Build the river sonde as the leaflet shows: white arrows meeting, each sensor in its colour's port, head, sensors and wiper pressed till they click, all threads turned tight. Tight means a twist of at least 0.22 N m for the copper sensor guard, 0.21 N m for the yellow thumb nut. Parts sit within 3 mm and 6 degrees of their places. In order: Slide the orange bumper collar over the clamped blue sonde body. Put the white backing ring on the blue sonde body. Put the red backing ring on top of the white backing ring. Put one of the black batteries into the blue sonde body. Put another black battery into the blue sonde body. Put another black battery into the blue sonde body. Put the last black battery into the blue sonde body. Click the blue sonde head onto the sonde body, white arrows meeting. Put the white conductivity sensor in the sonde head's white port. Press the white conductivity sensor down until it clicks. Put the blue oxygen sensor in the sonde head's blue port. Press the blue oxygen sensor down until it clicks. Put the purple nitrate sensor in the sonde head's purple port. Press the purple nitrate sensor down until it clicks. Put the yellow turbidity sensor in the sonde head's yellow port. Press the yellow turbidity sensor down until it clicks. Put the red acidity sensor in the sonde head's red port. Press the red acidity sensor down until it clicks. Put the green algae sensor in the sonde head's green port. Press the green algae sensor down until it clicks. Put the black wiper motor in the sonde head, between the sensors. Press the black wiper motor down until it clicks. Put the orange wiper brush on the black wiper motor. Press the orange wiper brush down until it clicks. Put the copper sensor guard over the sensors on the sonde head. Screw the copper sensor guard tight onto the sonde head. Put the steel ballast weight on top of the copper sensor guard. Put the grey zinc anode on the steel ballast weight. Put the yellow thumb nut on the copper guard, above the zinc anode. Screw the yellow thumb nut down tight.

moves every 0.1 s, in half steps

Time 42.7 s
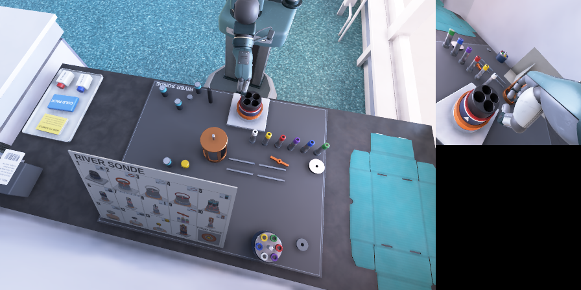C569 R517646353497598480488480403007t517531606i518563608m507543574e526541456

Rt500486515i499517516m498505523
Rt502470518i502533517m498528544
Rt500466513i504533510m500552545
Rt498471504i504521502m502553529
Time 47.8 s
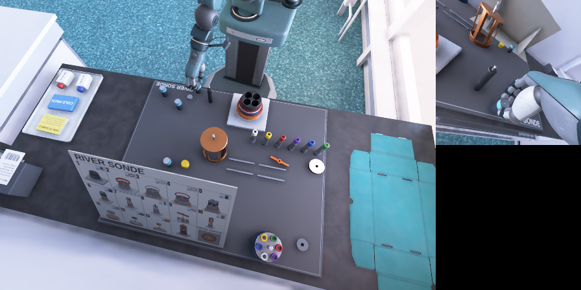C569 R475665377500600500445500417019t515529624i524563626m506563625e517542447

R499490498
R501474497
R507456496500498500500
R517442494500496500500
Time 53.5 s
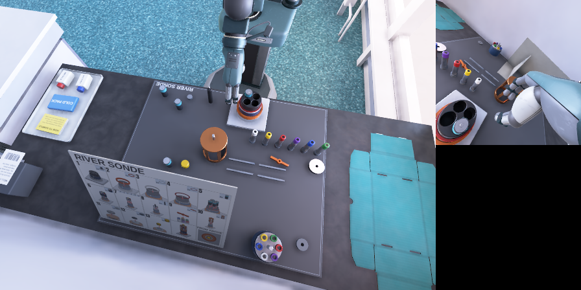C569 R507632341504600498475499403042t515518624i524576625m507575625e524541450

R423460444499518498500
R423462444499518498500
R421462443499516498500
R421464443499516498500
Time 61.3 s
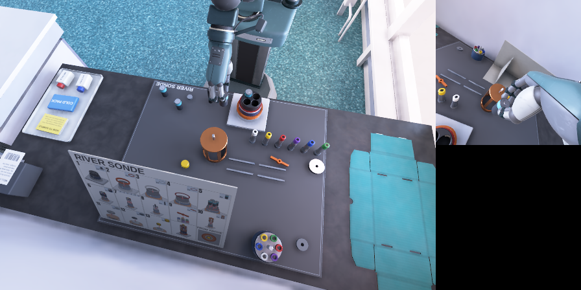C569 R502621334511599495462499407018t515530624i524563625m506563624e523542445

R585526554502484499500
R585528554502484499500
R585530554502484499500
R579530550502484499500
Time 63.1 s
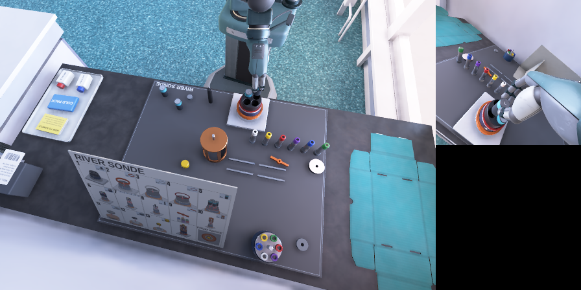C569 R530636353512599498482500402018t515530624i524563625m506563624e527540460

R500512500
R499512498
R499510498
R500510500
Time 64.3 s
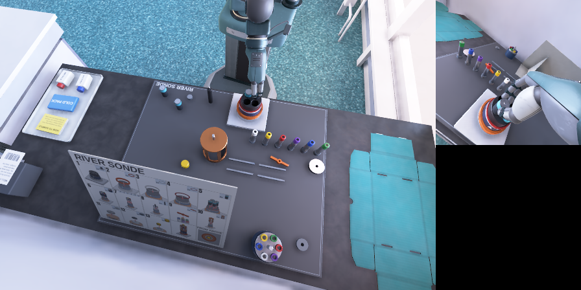C569 R530643353512599498482500402019t515530624i523563625m507563625e527541455

R500510500
R500512500
R500512500
R500510500
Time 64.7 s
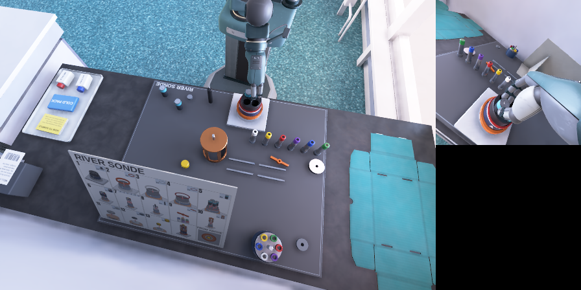C569 R530646352512599498482500402019t515530624i523563625m507563625e527541453

R500510500
R500512500
R500512500
hold
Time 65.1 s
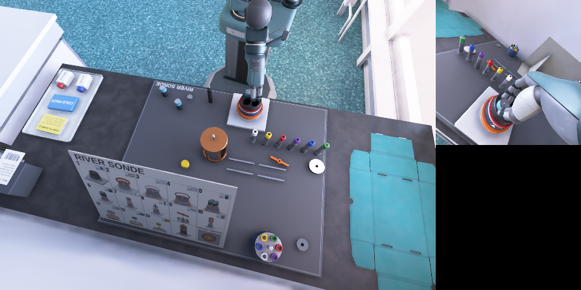C569 R530648353512599498482500402019t515530624i523563625m507563625e527541451

R500502500
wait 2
Rt501509498i499494499m500497499
R500500500t500501500i500499500m500499500
R500498500t500498500i500502500m500502500
R500496500t500497500i500504500m500504500
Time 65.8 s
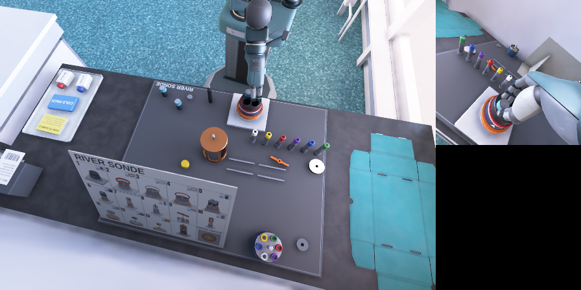C569 R530648353512599498482500402021t515528624i524564626m507563625e526541452

R494480501t500493500i500508500m500509500
R485466501500504500500t500489500i500511500m500512500
R462466503501508502500t500492500i500508500m500509500
R439474503500512504500t500496500
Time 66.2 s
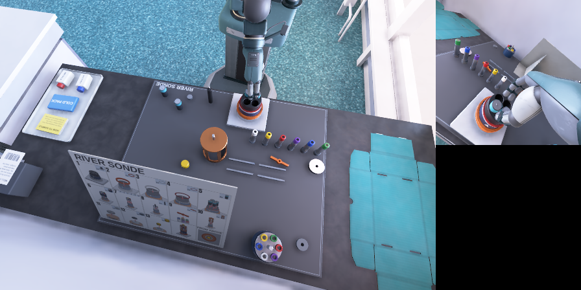C569 R526642353511599498479500402041t515519624i524575626m507575625e526541456

R417484503500516504500m500501500
R401494507503518505500
R392502507503520505500
R390506508501520506500
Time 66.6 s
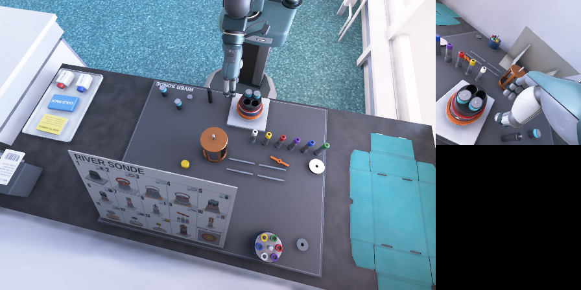C569 R506641354508600497466500406043t515518624i524575626m507576625e525541456

R388508509501520506500
R388514509503518505500
R391524510503518505500
R393532509503516505500
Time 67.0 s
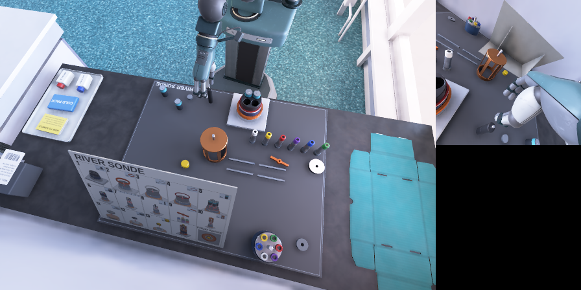C569 R484644355505600498453500412043t515518624i524575626m507576625e521542450

R395538510503516505500
R400542510503514505500
R411542509503512505500
R426540508500510504500
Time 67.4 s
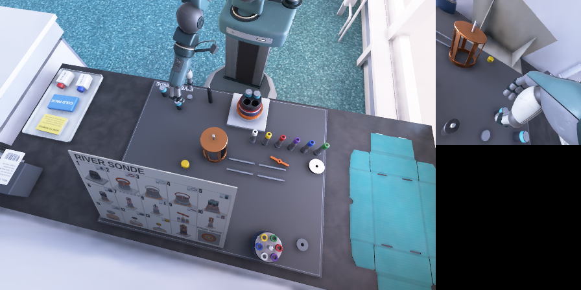C569 R464652356502600500444501417043t515518624i524575626m507576625e513544441

R445536507500506504500
R465532506501504502500
R484520504
hold
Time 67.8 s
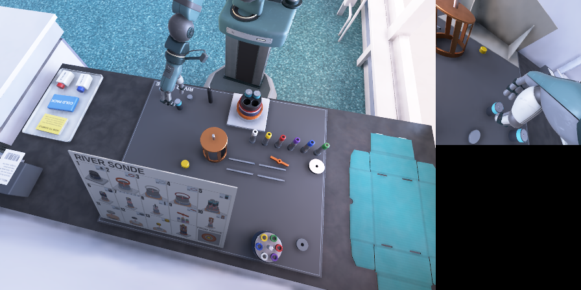C569 R456659357501600500441501419043t515518624i524575626m507576625e508547436

hold
hold
R497516499
R497530499
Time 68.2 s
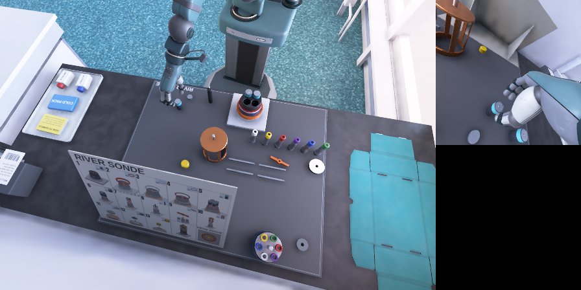C569 R456660357500600500441500419043t515518624i524575626m507576625e507547435

R497530499
R500522500
R500514500
R500506500
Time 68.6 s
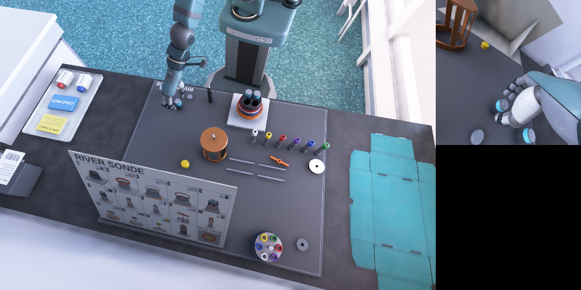C569 R455665357500600500441500419043t515518624i524575626m507576625e505549432

hold
hold
Rt500505500i500494500m500495500
hold
Rt500505500i500494500m500495500
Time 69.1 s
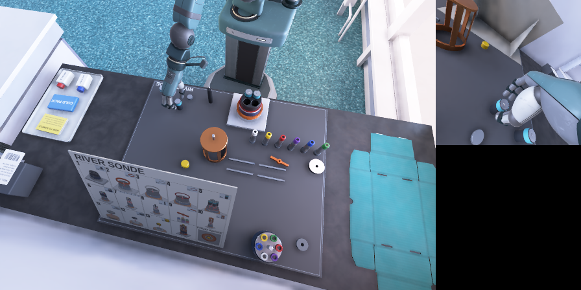C569 R455665357500600500441500419036t515521624i524571626m507572625e505549432

Rt500505500i500494500m500495500
Rt500504500i500494500m500495500
Rt500504500i500494500m500495500
Rt500504500i500494500m500495500
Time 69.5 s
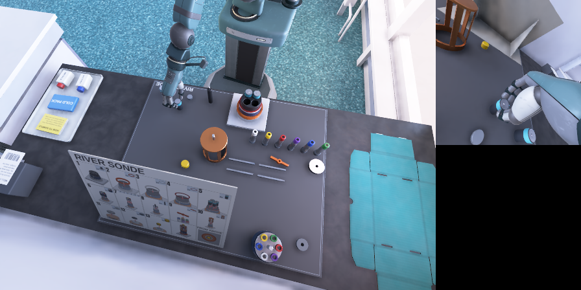C569 R455665357500600500441500419025t515526624i524564626m507566625e505549432

Rt500505500i500494500m500495500
Rt500499500i500498499m500495500
Rt500499500i500499499m500495500
Rm500497500
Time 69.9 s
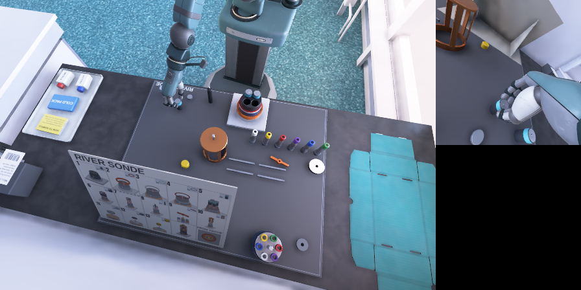C569 R455665357500600500441500419022t515525625i524562626m507561626e505549432

Rt501510498i499494499m500499499
Rt501515496i499492498m500498498
Rt501515496m499497498
Rt501513497i499492498m499496498
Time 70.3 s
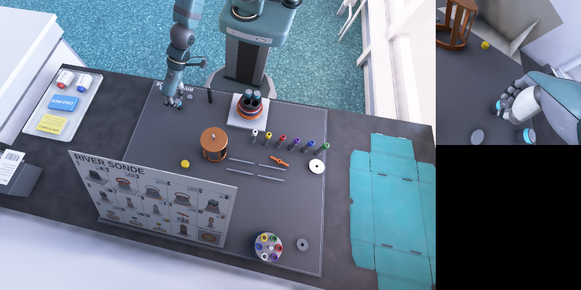C569 R455665357500600500441500419019t514528624i524562626m507561625e505549432

Rm500495498
R503490501t502512497m500495498
R504474500t502513497i498491497
R517460498500496500500
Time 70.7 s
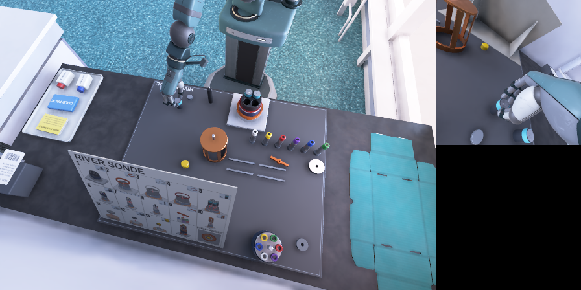C569 R456663357500600500441500419018t514528624i525562626m506561625e506548434

R538452495500492500500
R558450491500488500500
R574450488500484500500t503515496i498491497m500495498
R584452485500482500500t503516496i498490497m500494498
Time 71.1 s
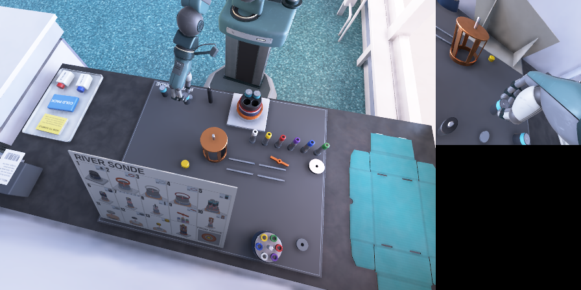C569 R467652356500600500449500414018t514528624i525561626m506561625e514544441

R589454485500480500500t503517495
R592456483500480500500
R595456484499478498500i498489496
R597460483501478497500
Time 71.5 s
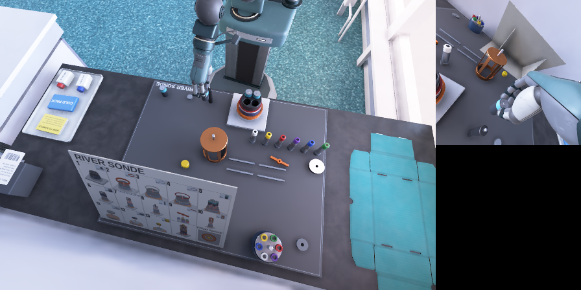C569 R486642353499600500463499407018t515528624i525562626m506560625e521542450

R597462483501478497500
R598466482499476498500
R599468484500476500500
R590474484501478497500
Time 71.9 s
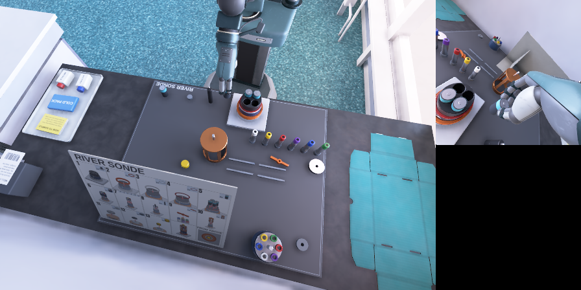C569 R506635350499600500479500402018t515528624i525561626m506560625e525541455

R581482484501482497500
R568492489499486498500
R548504494499490498500
R529510495500494500500
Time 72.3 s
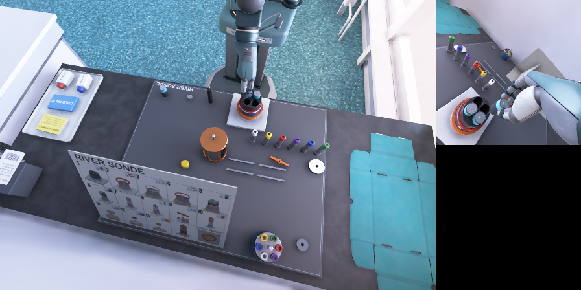C569 R519633348500600500490500400018t515528624i525561626m506560625e526541455

R516508496
hold
R503500501500500500500
hold
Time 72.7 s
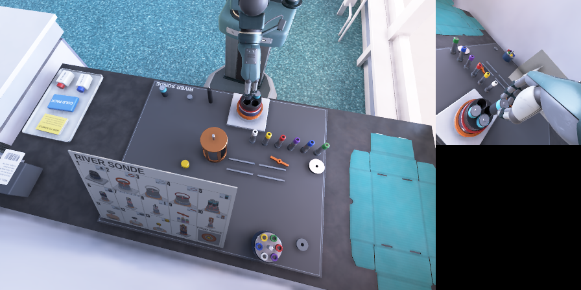C569 R521634347500600500492500400018t515528624i525561626m506560625e526541454

R500502500
R500506500
R500510500
R502510499
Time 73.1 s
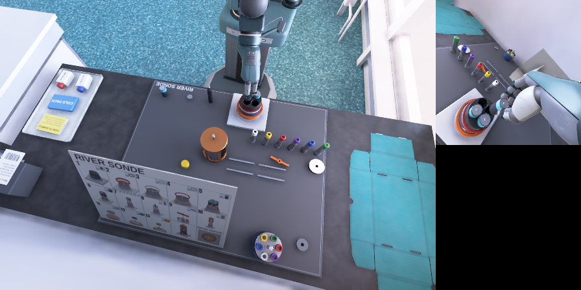C569 R521636347500600500492500400018t515528624i525561626m506560625e526541454

R502510499
R499510498
R499510498
R500510500
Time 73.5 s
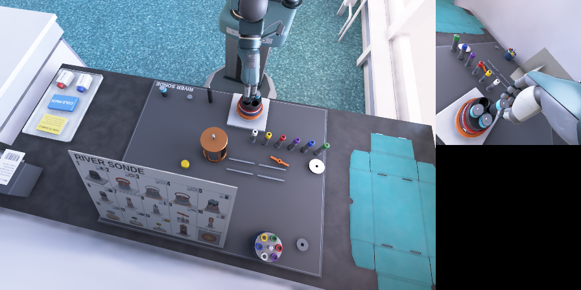C569 R521638347500600500492500400018t515528624i525561626m506560625e526541452

R500512500
R500512500
R500510500
R500510500
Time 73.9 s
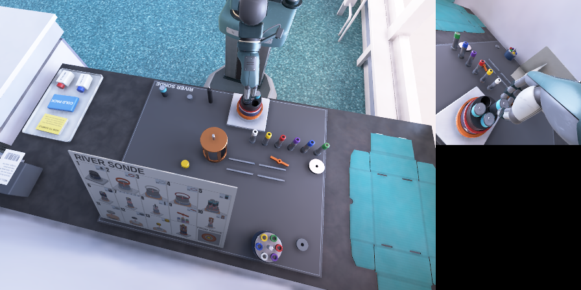C569 R521640347500600500492500400018t515528624i525561626m506560625e526541451

R500510500
R500512500
R501512502
R500510500
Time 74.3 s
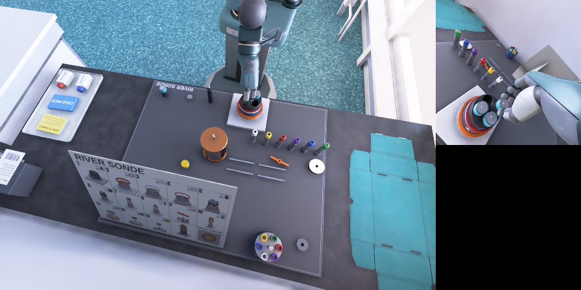C569 R521643347500600500492500400018t515528624i525561626m506560625e526541449

R500510500t504516495i497488496m500494497
R500510500
R500510500
hold
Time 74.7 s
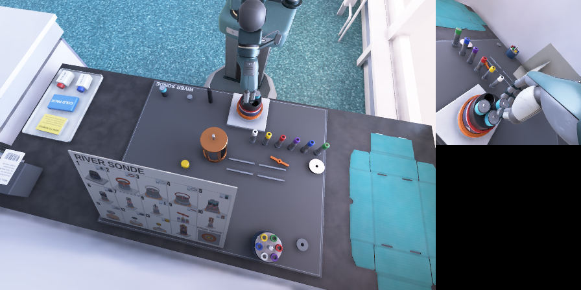C569 R521645347500600500492500400018t516528624i525561626m507560625e526542448

hold
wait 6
Rt501510498i498493498m500497499
R500498500t500502500i500499500m500499500
R500496500t500498500i500502500m500502500
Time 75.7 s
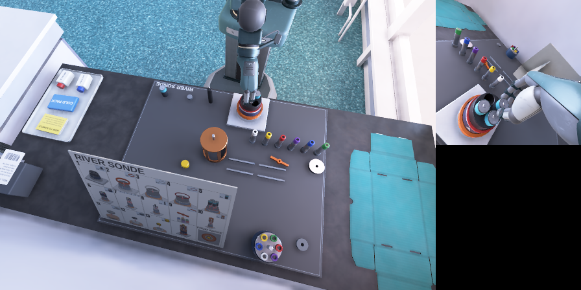C569 R521645347500600500492500400020t516527625i525562626m507560625e526542448

Rt500497500i500504500m500504500
Rt500493500i500510500m500510500
Rt500493499i499510499m500510500
Rt500498500i499506499m500507500
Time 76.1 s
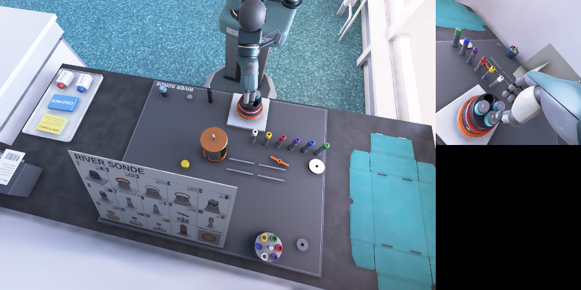C569 R521645347500600500492500400036t516520624i524572626m507570625e526542448

hold
R500498500t499498500i500503500m500504500
R500488500
R498476501
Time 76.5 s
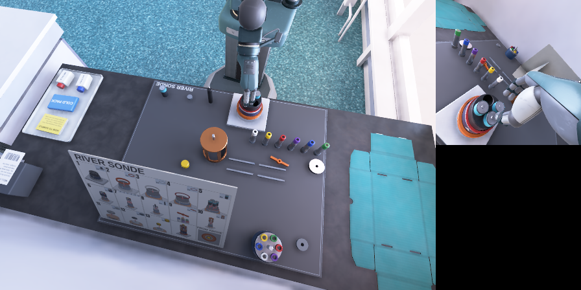C569 R521643347500600500492500400041t515519624i524575625m507574625e526542449

R493468504500502500500
R485466505500504500500
R465476511500510500500
R443490520500514500500
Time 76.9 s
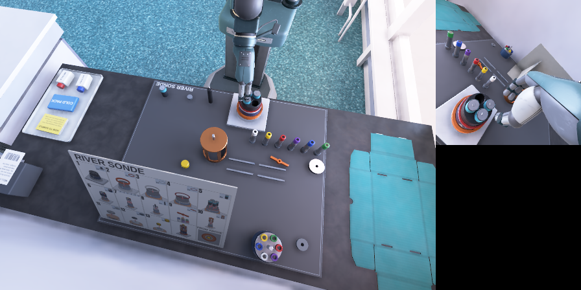C569 R515637349500600500486500401042t515518624i524575625m507575625e526541453

R421500526500520500500
R407506528500524500500
R399512530500526500500
R394516535501526502500
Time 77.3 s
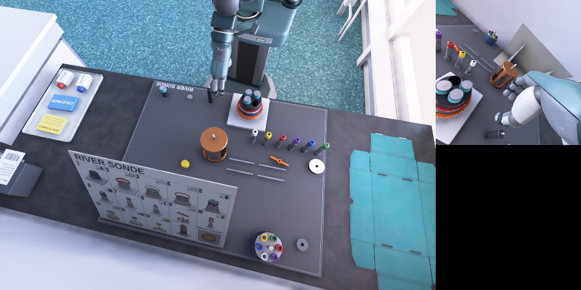C569 R496639355501600500469500405042t515518624i524575625m507575625e525541456

R394518535501526502500
R394520535501526502500
R394522535501526502500
R393526536501526502500
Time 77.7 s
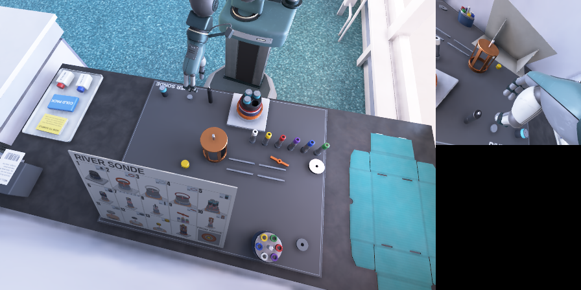C569 R475643362501600500451500413042t515518624i524575625m507575625e522541453

R394530535501526502500
R394532535501526502500
R397532536501524502500
R402534536501522502500
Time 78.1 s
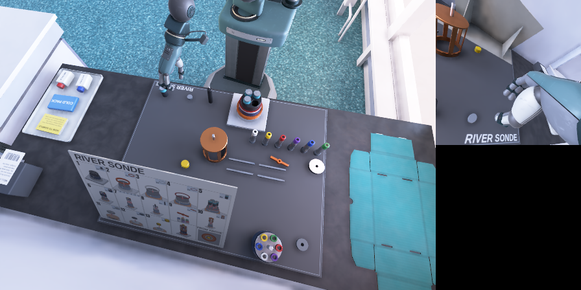C569 R454650368501600500436501423042t515518624i524575625m507575625e515543447

R410534531499520503500
R425534528499516503500
R445532520501510502500
R467530514501506502500
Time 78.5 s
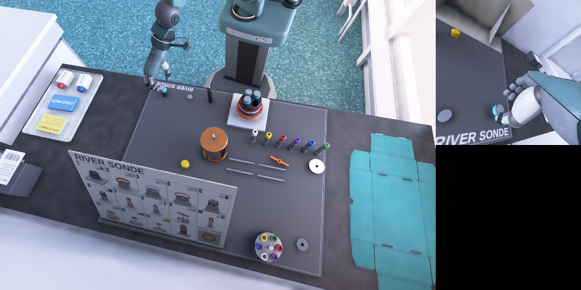C569 R440657373500600500428500430042t515518624i524575625m507575625e506546442

R482518509
R493506504
hold
hold
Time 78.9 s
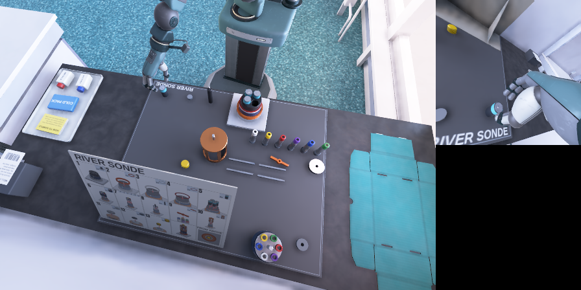C569 R439659373500600500428500431042t515518624i524575625m507575625e504546441

R499516503
R501530502
R500532500
R500524500
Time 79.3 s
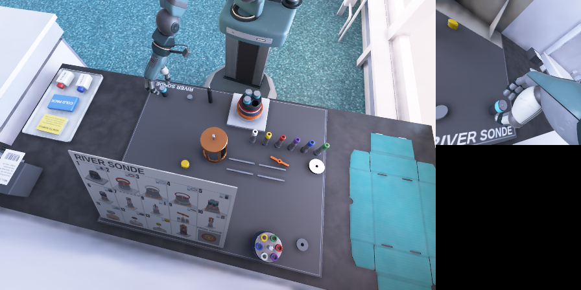C569 R439664374500600500428500431042t515518624i524575625m507575625e502548439

hold
R500504500
hold
hold
Rt500505500i500495500m500496500
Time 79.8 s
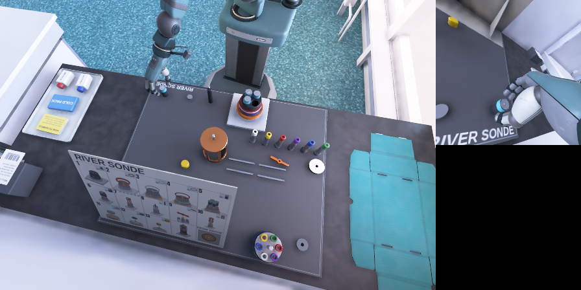C569 R439665374500600500428500431042t515518624i524575625m507575625e501548438

hold
Rt500505500i500495500m500496500
Rt500504500i500495500m500496500
Rt500504500i500495500m500496500
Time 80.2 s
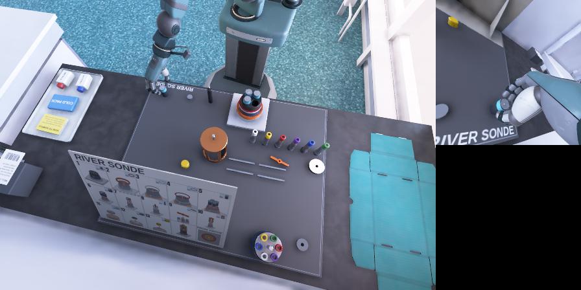C569 R439665374500600500428500431031t515524624i524569625m507570625e501548438

Ri500495500m500496500
Rt500504500i500495500m500496500
Rt500504500i500495500m500496500
Rt500504500i500495500m500496500
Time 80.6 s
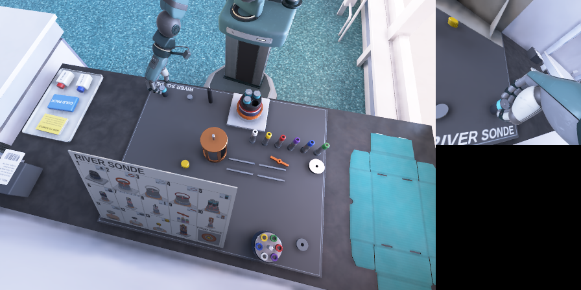C569 R439665374500600500428500431023t515527624i524564626m507565625e501548438

Rt500499500i499500500m500496500
Rm500496501
Ri500501499m500495500
Rt501508499i500495499m500499499
